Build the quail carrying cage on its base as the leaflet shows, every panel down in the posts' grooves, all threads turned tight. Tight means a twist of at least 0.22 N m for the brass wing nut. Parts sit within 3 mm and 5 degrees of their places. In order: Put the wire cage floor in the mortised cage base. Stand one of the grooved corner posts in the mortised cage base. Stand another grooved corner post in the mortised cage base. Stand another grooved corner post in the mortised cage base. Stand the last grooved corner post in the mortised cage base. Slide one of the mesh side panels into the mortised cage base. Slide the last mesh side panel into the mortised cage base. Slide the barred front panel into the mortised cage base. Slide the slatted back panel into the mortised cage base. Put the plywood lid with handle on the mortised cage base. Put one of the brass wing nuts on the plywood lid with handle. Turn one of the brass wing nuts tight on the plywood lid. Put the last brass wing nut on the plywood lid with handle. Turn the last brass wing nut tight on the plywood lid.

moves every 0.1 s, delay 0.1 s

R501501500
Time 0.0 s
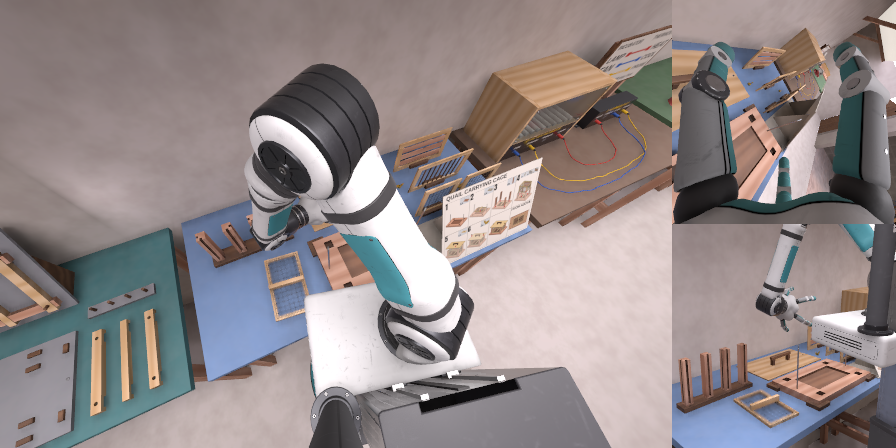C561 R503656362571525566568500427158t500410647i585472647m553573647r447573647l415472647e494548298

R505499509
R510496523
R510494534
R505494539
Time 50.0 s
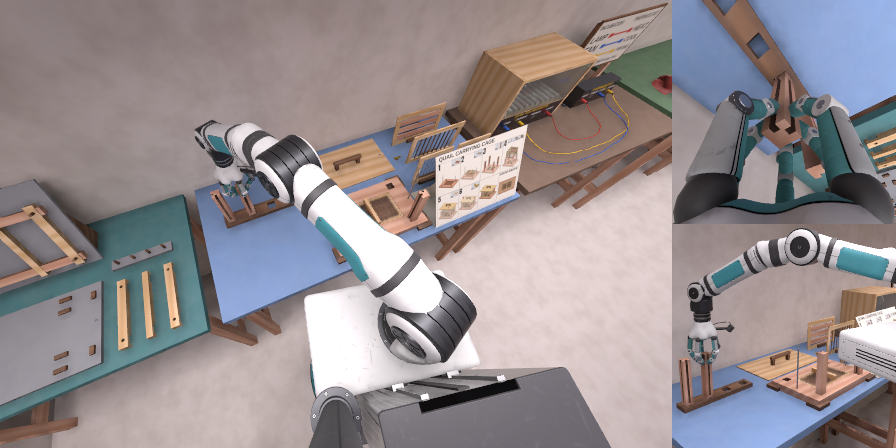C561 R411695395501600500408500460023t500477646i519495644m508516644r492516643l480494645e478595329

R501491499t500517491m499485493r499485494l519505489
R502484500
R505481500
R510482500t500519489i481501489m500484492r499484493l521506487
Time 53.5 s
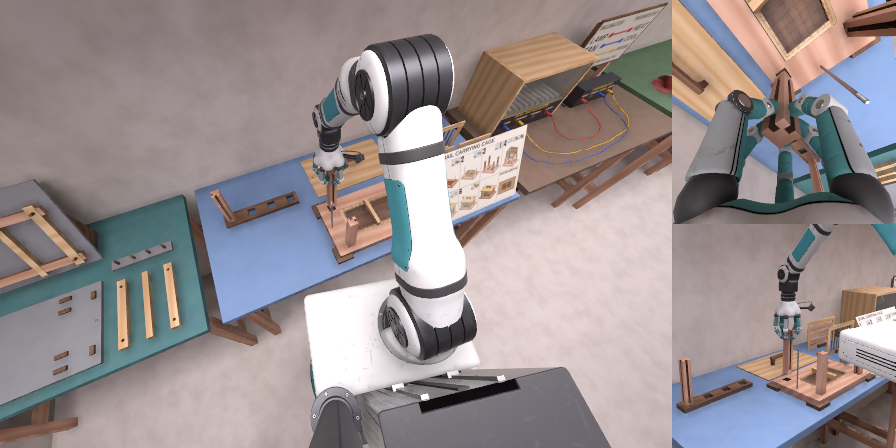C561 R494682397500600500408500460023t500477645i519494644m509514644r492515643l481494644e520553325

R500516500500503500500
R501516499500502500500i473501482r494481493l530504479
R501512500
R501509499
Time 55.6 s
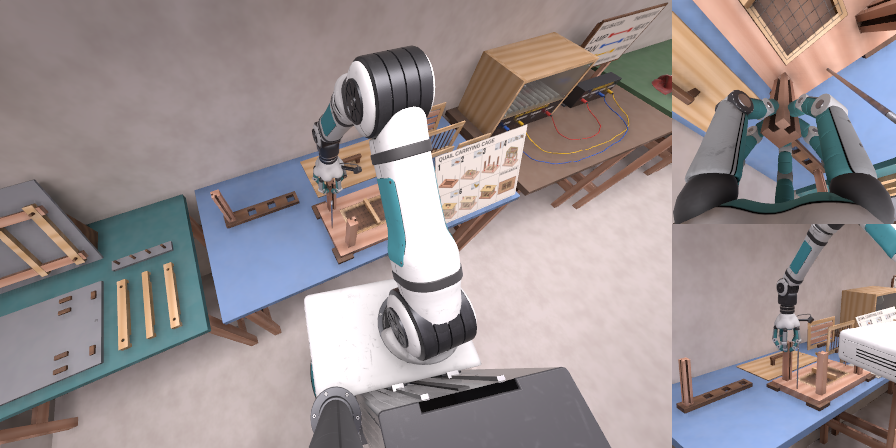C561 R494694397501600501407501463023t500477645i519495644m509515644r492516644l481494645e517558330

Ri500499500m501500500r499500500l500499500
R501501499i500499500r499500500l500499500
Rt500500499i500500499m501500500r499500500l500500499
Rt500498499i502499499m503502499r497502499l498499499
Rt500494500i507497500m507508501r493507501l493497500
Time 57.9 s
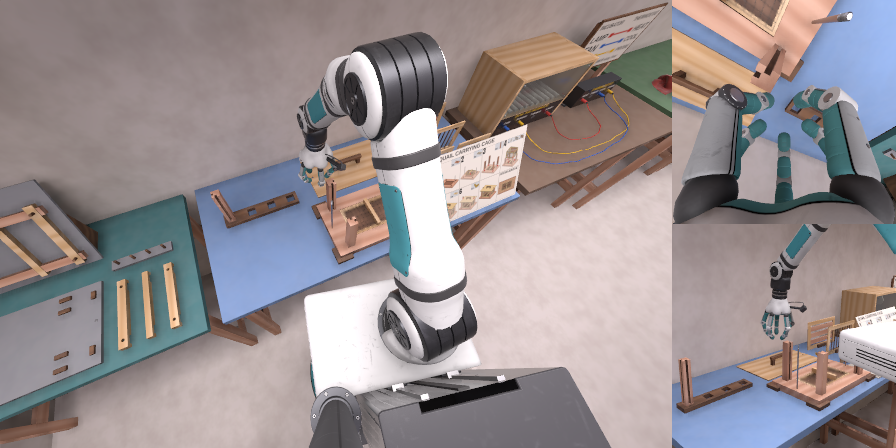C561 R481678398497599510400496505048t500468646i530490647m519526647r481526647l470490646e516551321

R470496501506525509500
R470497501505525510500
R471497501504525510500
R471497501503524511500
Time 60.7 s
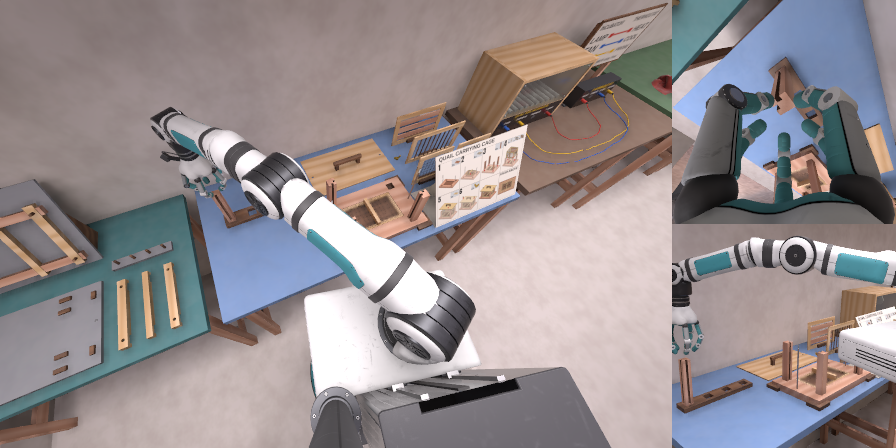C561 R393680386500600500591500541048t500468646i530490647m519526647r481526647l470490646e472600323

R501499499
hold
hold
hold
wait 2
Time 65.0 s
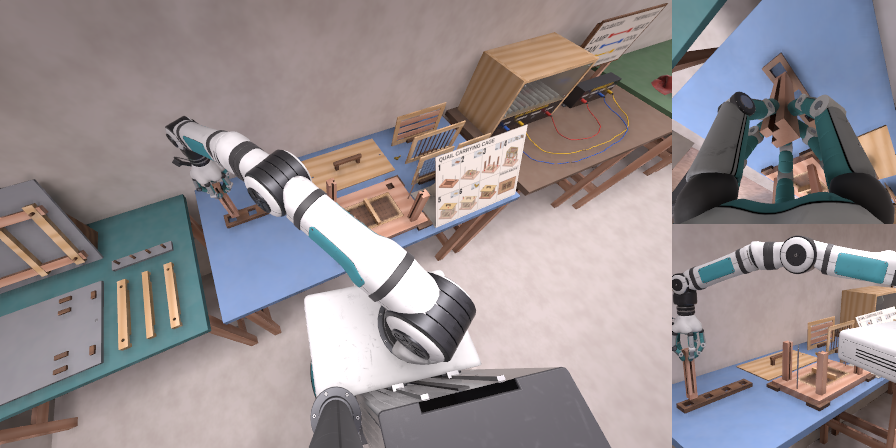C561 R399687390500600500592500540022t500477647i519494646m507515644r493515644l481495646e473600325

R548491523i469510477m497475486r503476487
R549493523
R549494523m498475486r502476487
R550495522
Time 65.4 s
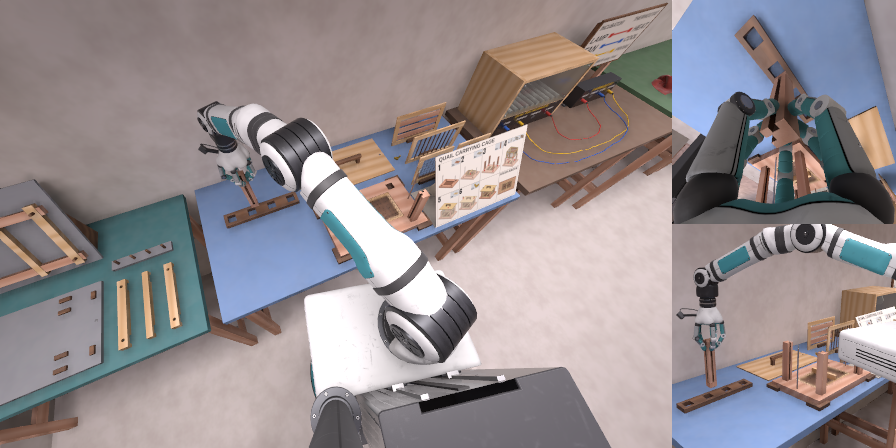C561 R417684399499600500592500540022t500477647i519494646m507515644r493515644l481495646e483586329

R551495521m499475486r501476487
R551496520
R552497518t500526484i468510476m500475487r500476488l531504479
R552498516
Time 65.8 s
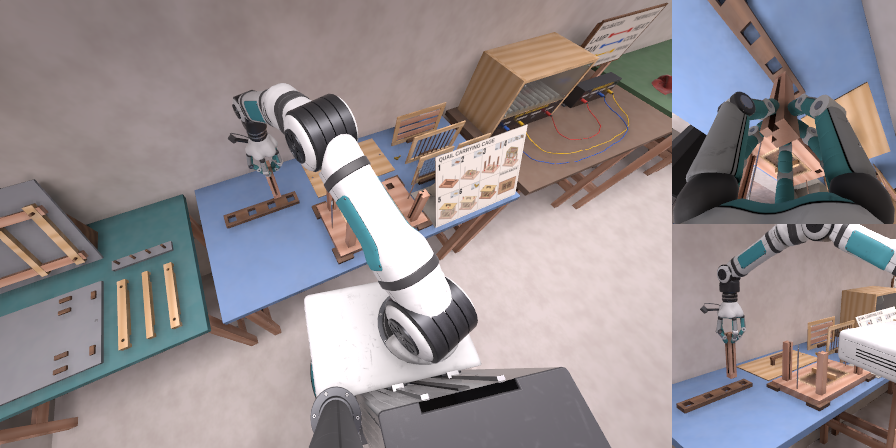C561 R439682408499600500592501540022t500477647i519494646m507515644r492515644l481495646e493577333

R553498515m502474487r499476488
R553498513
R554499510
R554500508m503474488r498477489
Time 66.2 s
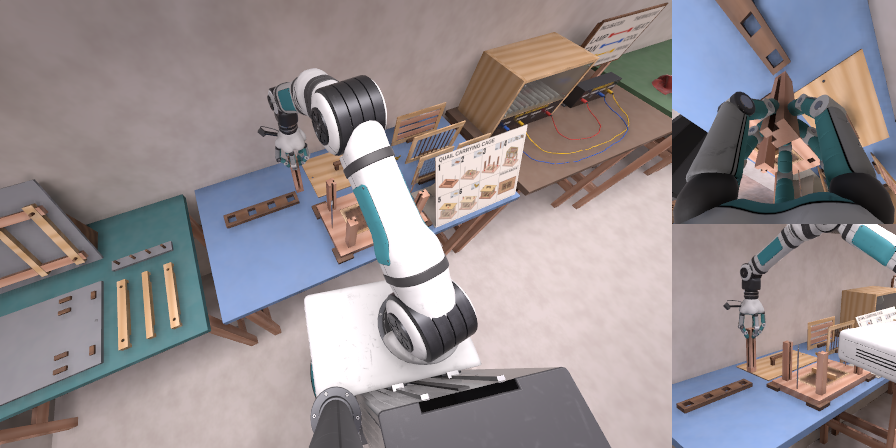C561 R462681415499600500592501540022t500477647i519494646m508515644r492515644l481495646e504571335

R555501506
R555501505
R554501504
R554501503
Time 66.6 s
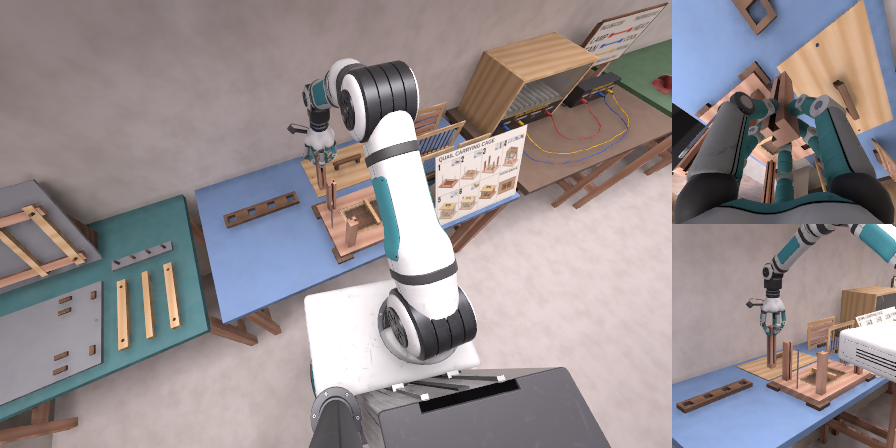C561 R489681419499600500592501540022t500477647i519494646m508515645r492515644l481495646e515566336

R555501503i467510475m503475487r497477489l531503478
R555501503
R554501503
R554501504
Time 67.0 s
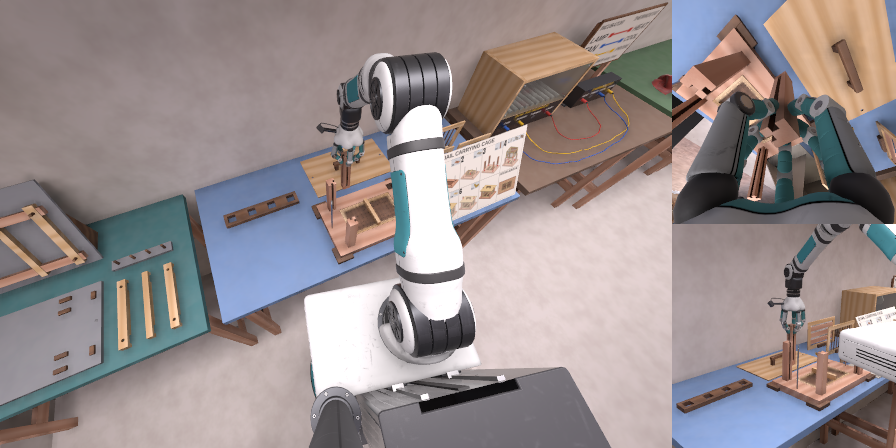C561 R510682420499600500592501540022t500477647i519494646m508515645r491514644l481494646e526563337

R554501505t500527483m503476488r497477490
R554500505
R554500506
R553500506
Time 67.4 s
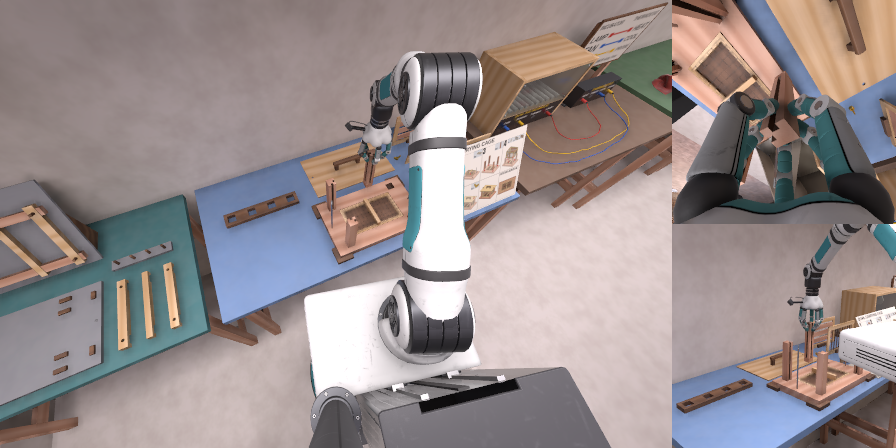C561 R537682423499600500592501540022t500477647i519494646m508515645r491514645l481494646e537563338

R549499506m503476489r497478490l531502479
R540499505
R528500504
R515500502
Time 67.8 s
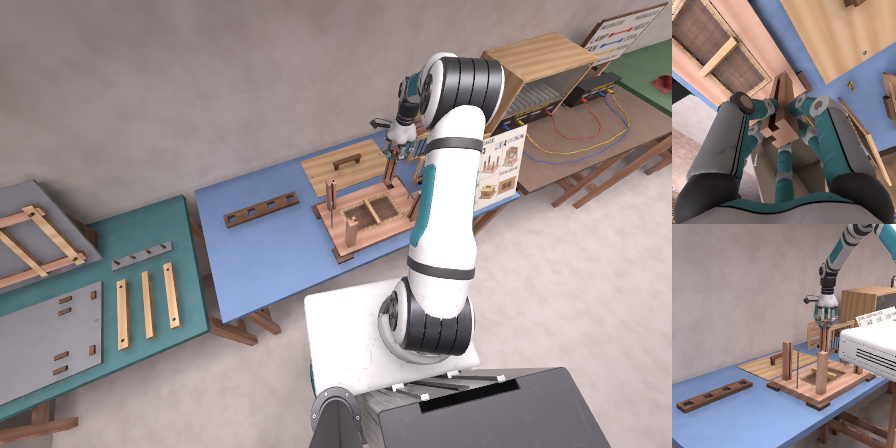C561 R557682426499600500592501540022t500477647i519494646m508515645r491515645l481494646e546566339

R506500500
R502500499i467509475m503477489l532501478
hold
hold
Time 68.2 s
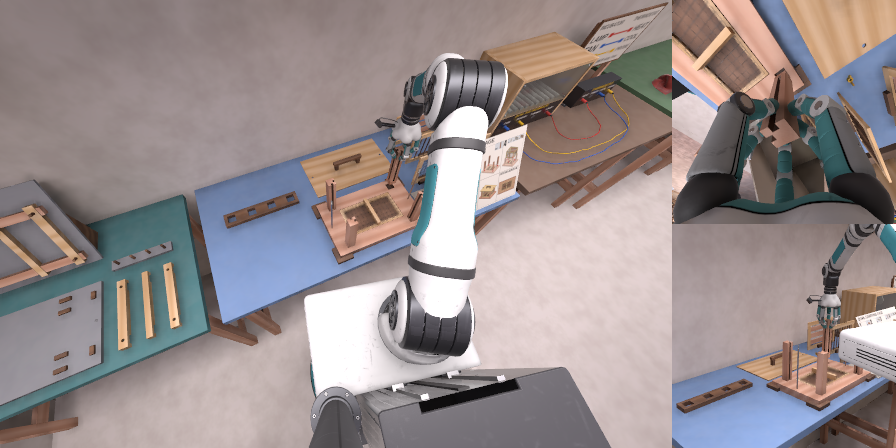C561 R560681426500600500592500540022t500477647i519494646m508515645r491514645l481494646e548566340

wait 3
R499501499m504477490r496479491l532500479
hold
hold
Rt500527482i466508474m504478490l532500478
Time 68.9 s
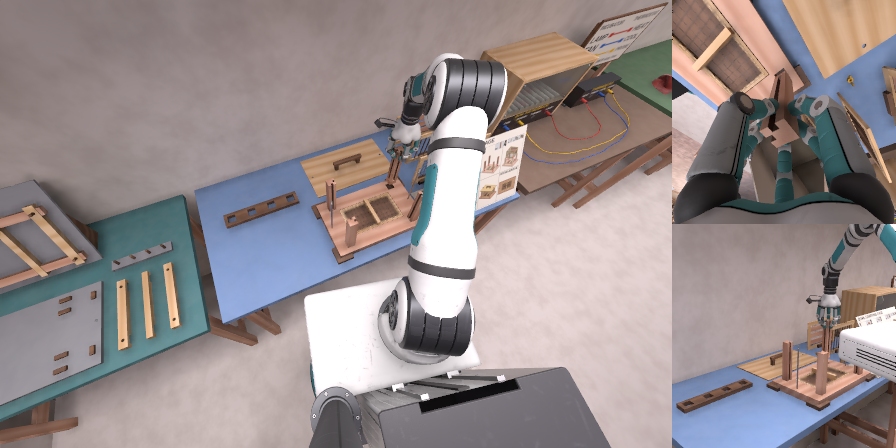C561 R559682426500600500592500540022t500477647i519494646m508515645r491514645l481494646e548567340

hold
R500501498500499500500
R500507497500497500500i468508476r497480491l532500478
R500514497500496500500
R500515498
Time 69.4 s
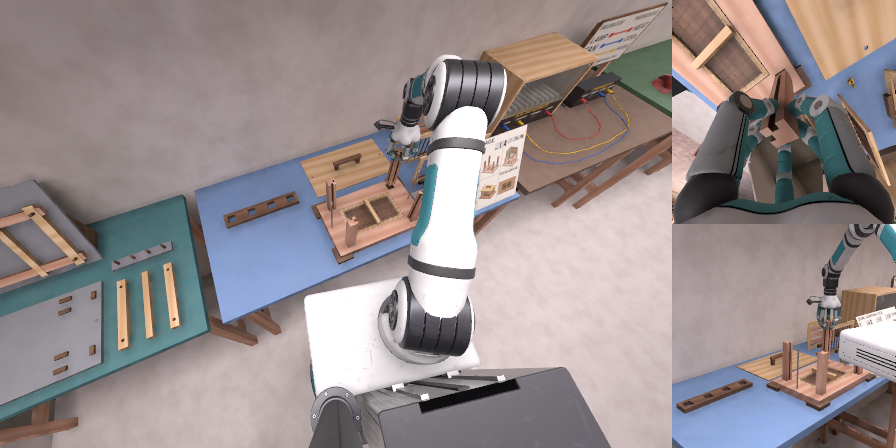C561 R559684426500600500590500543022t500477646i519494646m508515644r491514645l481494646e548567340

R500512498
R500509499t500528482i467507476m504479491l532499478
R501507499
R501505499
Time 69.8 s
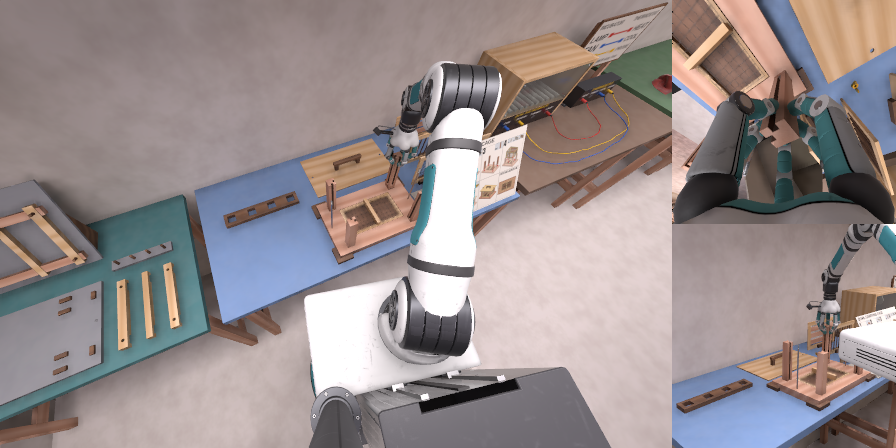C561 R559688426500600500590500544022t500477646i519494646m508515645r491514645l481494646e548569342

R500505498
hold
hold
R500495498i468506477r496481492
R500487498
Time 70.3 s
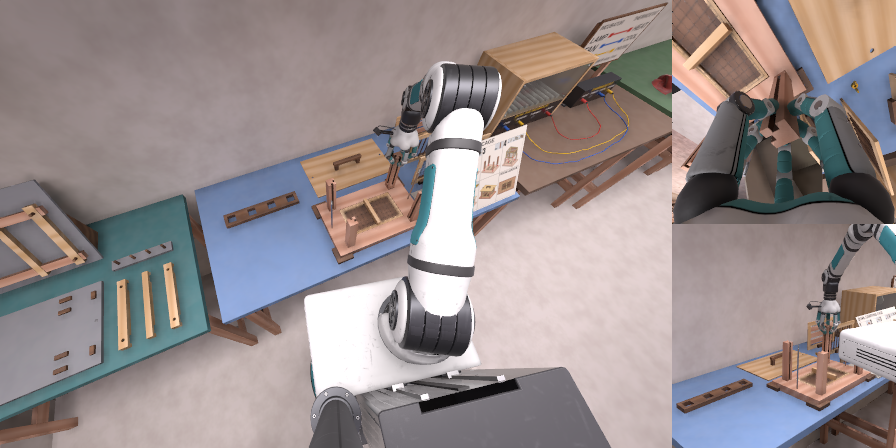C561 R559688425500600500590501544022t500477646i519494646m508515644r491514645l481494646e548569342

R500484499i467506476
R500487499
R501493499
hold
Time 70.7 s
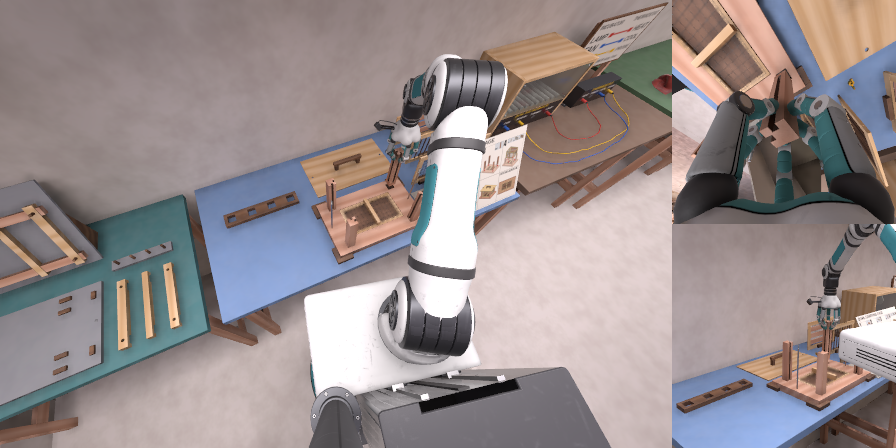C561 R559683425500600500590500544022t500477646i519493646m508515644r491514645l481494646e548566340

R500500500
hold
R500500499
Ri467505477m505480492
hold
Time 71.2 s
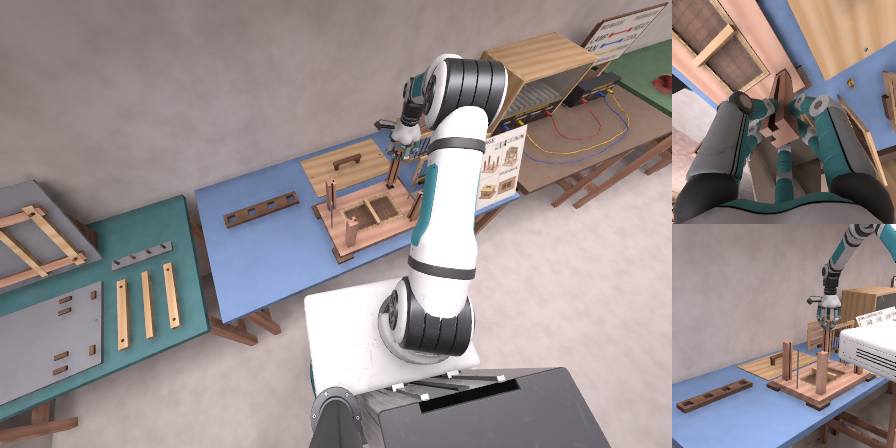C561 R559682425500600500590500544022t500477646i519493646m508515644r491514645l481494646e548566340

hold
R501507499
R502514499500499500500
R502514499
R501510499
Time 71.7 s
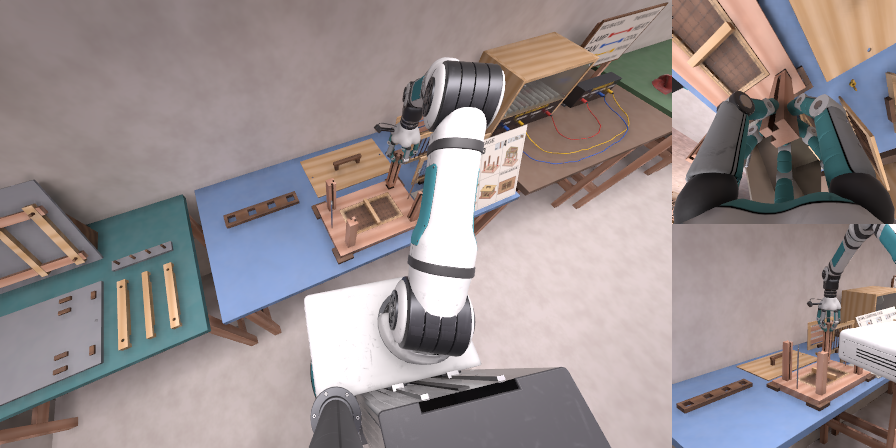C561 R560685425500600500590500544022t500477646i519493646m508515645r491514645l481494646e548568341

R500509499
R500508499
R500504499
hold
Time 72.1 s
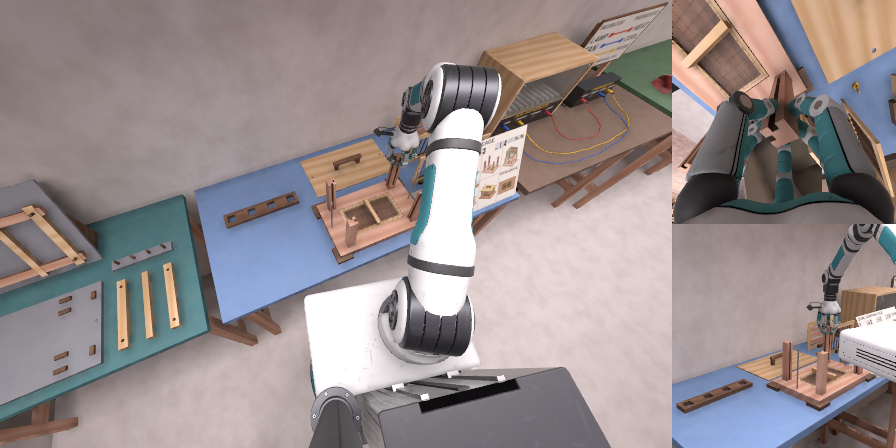C561 R560690425500600500590500545022t500477646i519493646m508515645r491514645l481494646e549570342

hold
R500505500
R500510501499500500500t500529481i467504477r496482493l532500479
R500511501
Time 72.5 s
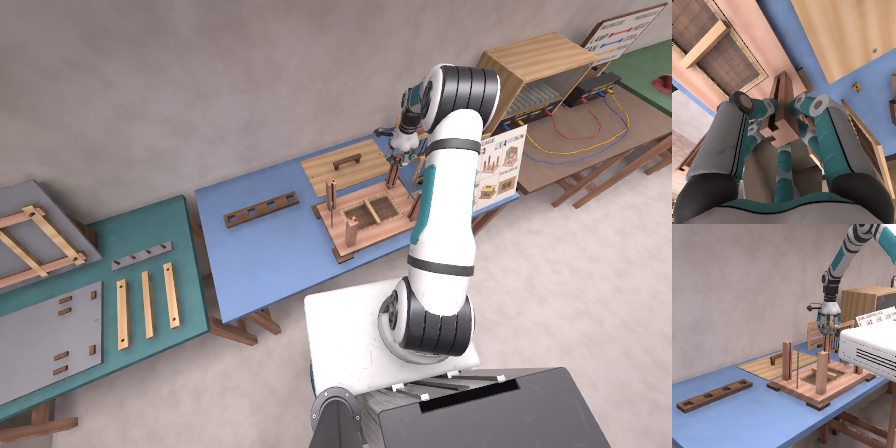C561 R560691426500600499590500545022t500477646i519493646m508515645r491514645l481494646e549570342

R500509500
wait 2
Rt500522487i474503484m501486495r501488495l524503486
Rt500508497i490501496m501495499r499495499l509500496
Rt500499500i500499500m501500500r499500500l500499500
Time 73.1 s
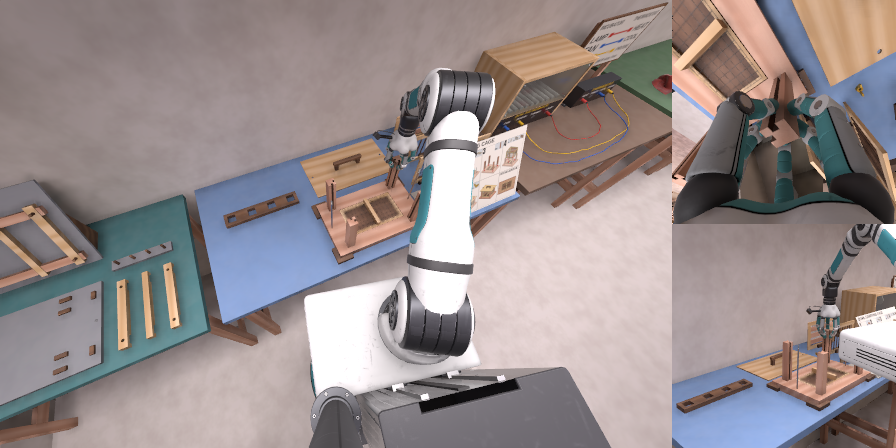C561 R560694426500600499590501545023t500477646i519493646m508515645r491515645l481494646e549573344

Rm501500500r499500500l500499500
Rt500500499i500500499l500499499
Rt500500499i500500499m501500499r499500499l500500499
Rt500498499i502499499m503502499r497502499l498499499
Rt500494499i508497500m508507500r492508500l493497500
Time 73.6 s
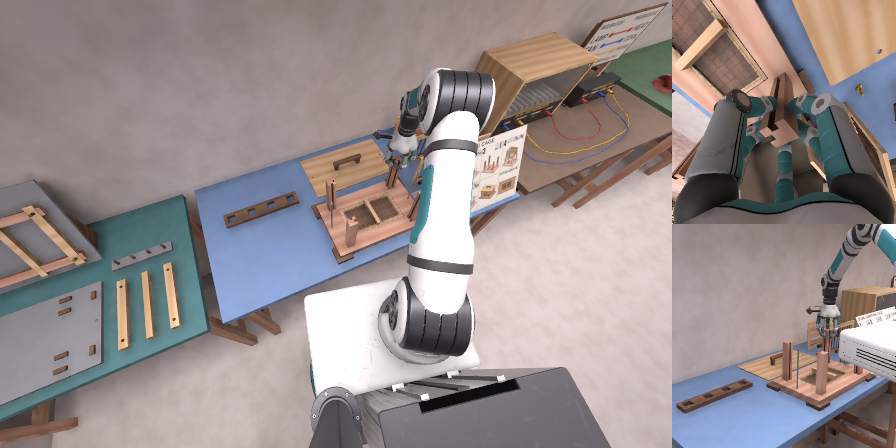C561 R560694426500600499590501545027t500473647i521493646m508517645r490516645l478493646e549573344

Rt500492499i511497500m511511501r490511501l490496500
Rt500494500i508498501m508508502r493508502
Rt500499501l496499501
hold
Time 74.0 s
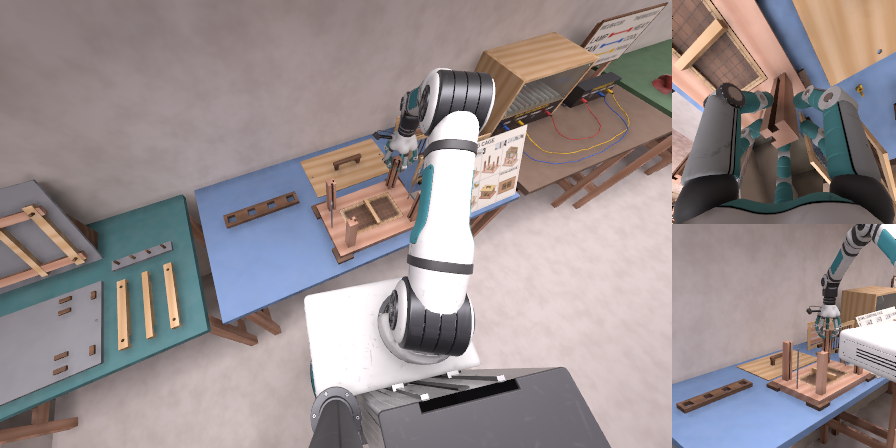C561 R560694426500600499590501545048t500466646i530490646m518526646r482525646l469490646e549573344

hold
Rt500501500
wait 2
R500492499
R500483499
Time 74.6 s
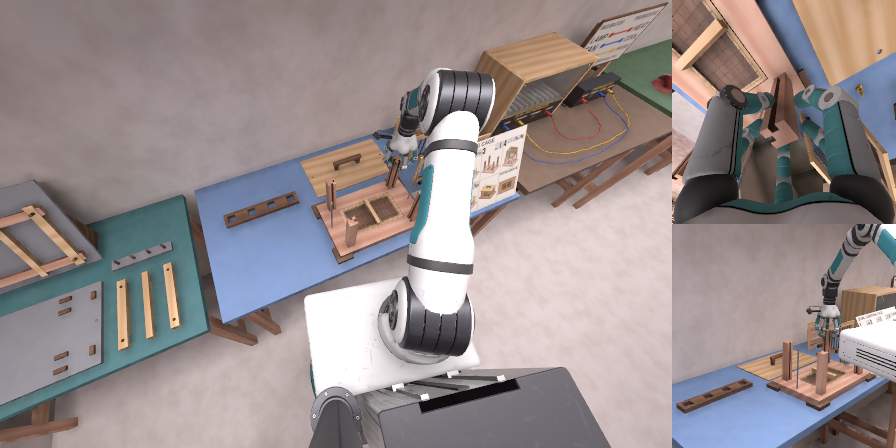C561 R560694426500600499590501545048t500468647i531490647m518526646r481526647l469490647e549573344

R500477499
R500475498501500500500
R498476497507500499500
R496479495513500499500
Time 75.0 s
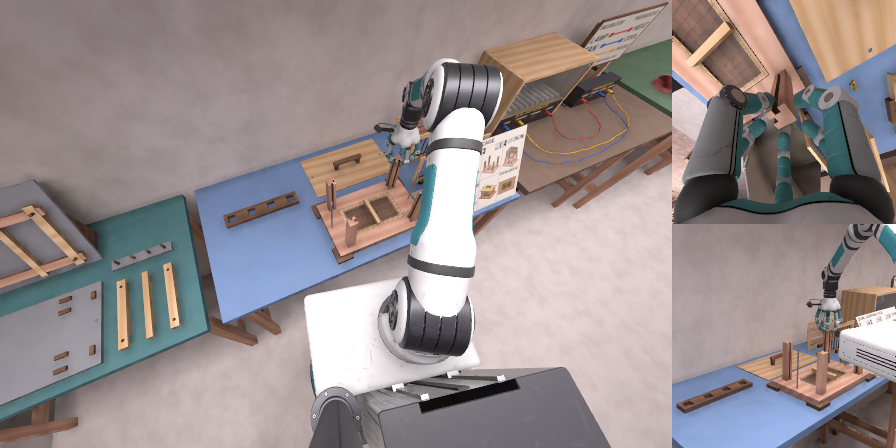C561 R560684426500600500590500545048t500468647i531490647m518526646r481526647l469490647e548568341

R493480492516500499500
R494481492516500498500
R499484496515500498500
R505489500513500499500
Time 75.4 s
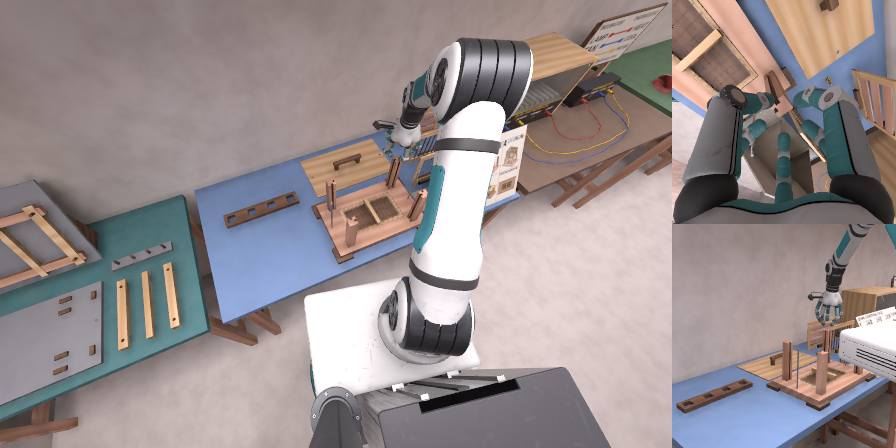C561 R557675424502598522589488543048t500468647i531490647m518526646r481526647l469490647e546554329

R507495503509500500500
R506498504506500499500
R504500502504500499500
hold
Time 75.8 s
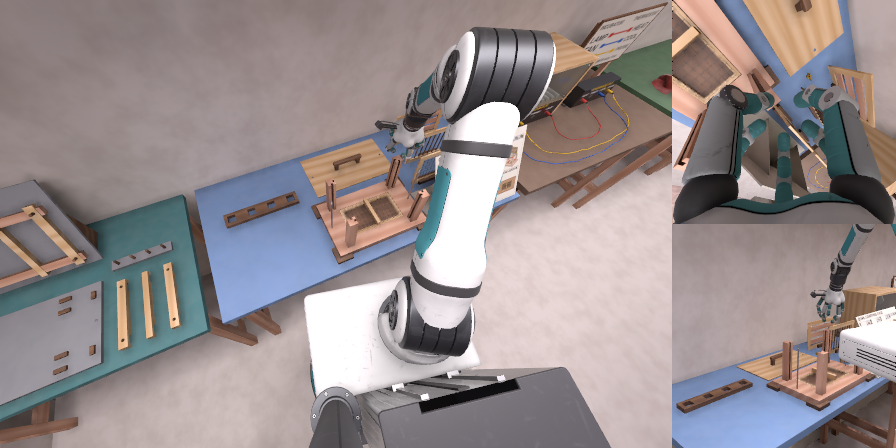C561 R559672426503594535589481541048t500468647i531490647m518526646r481526647l469490647e546550324

hold
hold
R500498499
R500492499e500492500
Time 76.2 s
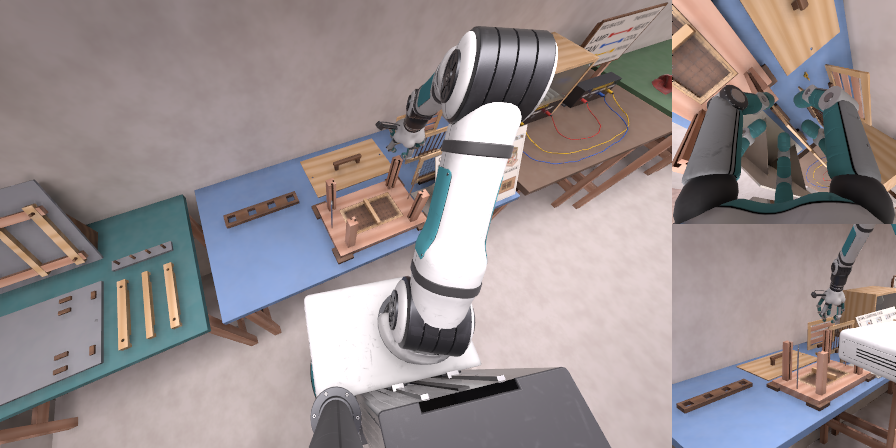C561 R560671426504593538589480541048t500468647i531490647m518526646r481526647l469490647e546550324

R500484499e500484501
R501478500e500479500
R501477499e500478499
R500477499e500478499
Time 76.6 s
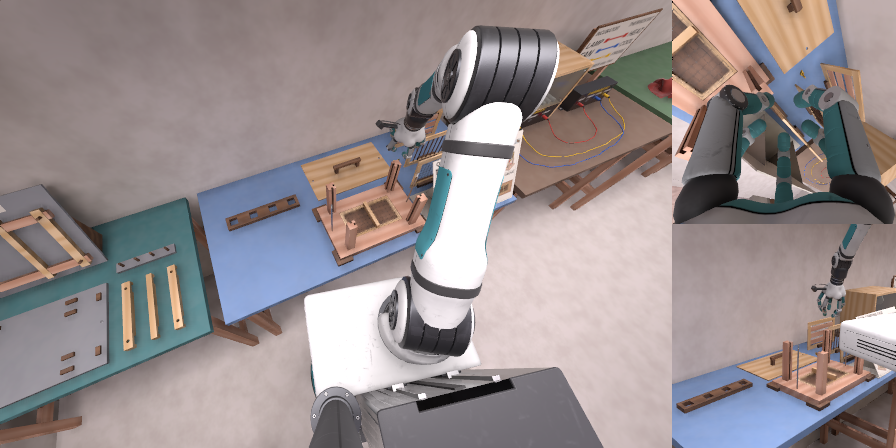C561 R560670426504593538589480541048t500468647i531490647m518526646r481526647l469490647e546551324

R500479499e500479500
R500484499e500481502
R500492499e501488504
hold
